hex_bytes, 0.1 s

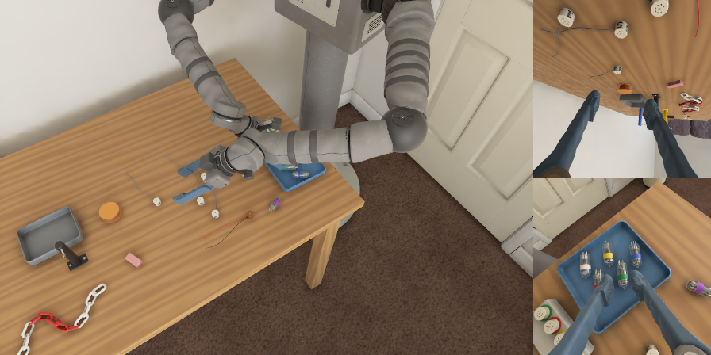R 35 979 703, 57 82 0, 1 0 -100, 27. L -233 903 564, -77 64 1, -1 0 -100, 70. Camera 1030, -1 84 55, 100 1 0

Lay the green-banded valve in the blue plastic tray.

8387FE74B80B8078117568008008008008008006EA
